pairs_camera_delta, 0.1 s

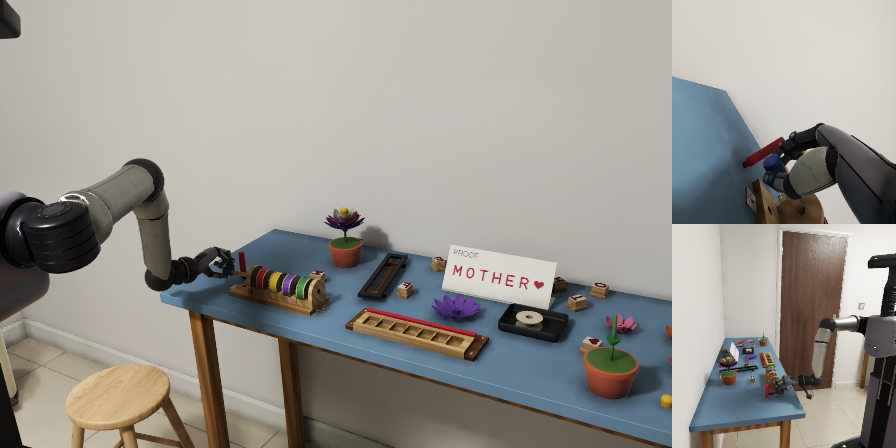R -281 117 1686, 61 46 64, 34 -89 31, 16, tips 13 24 104, 20 53 105, 6 52 105, -8 35 48. Base. Camera 740, -5 -93 -35

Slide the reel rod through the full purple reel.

position x=+31 y=+6 z=-17 grip=-15 thumb thumb_x=+2 thumb_y=+21 thumb_z=-7 index index_x=-2 index_y=-10 index_z=-3 middle middle_x=+0 middle_y=-10 middle_z=-4 ring ring_x=+0 ring_y=+1 ring_z=-1 | base forward=+0 left=+0 turn_left=+0.0
